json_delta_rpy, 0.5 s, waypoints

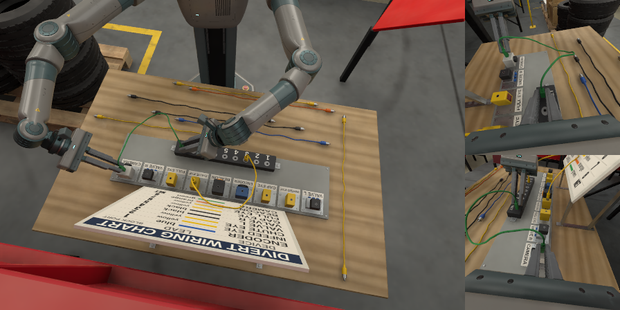R 786 -326 940, 14 70 -70, 98 -20 0, 11. L 704 -108 923, -14 -70 -70, -98 20 0, 16. Base. Camera 1111 37 1773, -40 3 -92, 2 100 2

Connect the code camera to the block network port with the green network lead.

{"right": {"position": {"x": -0.5, "y": -0.2, "z": 0.0}, "rotation": {"roll": -0.4, "pitch": 0.1, "yaw": -0.3}, "grip": 0.19}, "left": {"position": {"x": 0.4, "y": 0.7, "z": 0.1}, "rotation": {"roll": 0.6, "pitch": -0.2, "yaw": 0.2}, "grip": 0.19}, "base": {"forward": 0.1, "left": 0.1, "turn_left": 0.0}}
